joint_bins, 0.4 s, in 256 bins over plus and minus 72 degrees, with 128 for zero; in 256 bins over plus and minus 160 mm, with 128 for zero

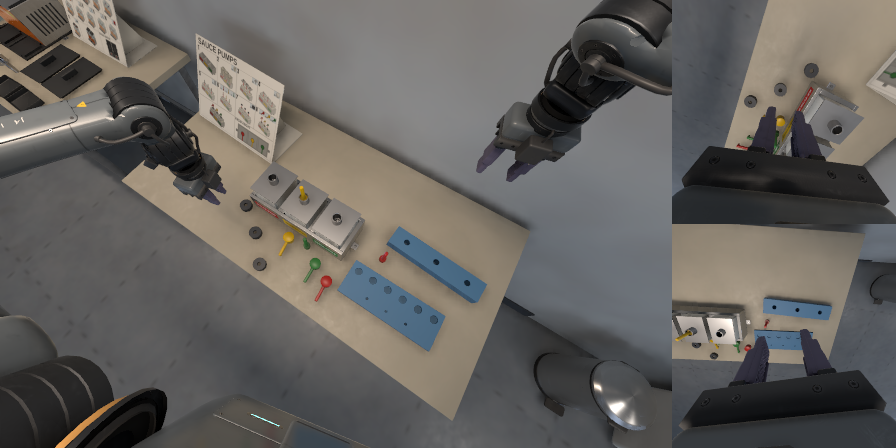R joints 125 20 -126 81 -74 35 -34, 570 -182 459, 0 0 -100, -2 -100 0, 46. L joints 105 72 -118 110 -76 0 36, 411 418 266, 0 0 -100, 100 -1 0, 24. Torso joints 511. Base. Head 19 69. Camera 213 18 868, 34 12 -93, 32 -95 0

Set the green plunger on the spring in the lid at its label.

128 128 128 128 128 128 128 123 127 127 129 129 128 128 134 66 128 128 128 128 128 128
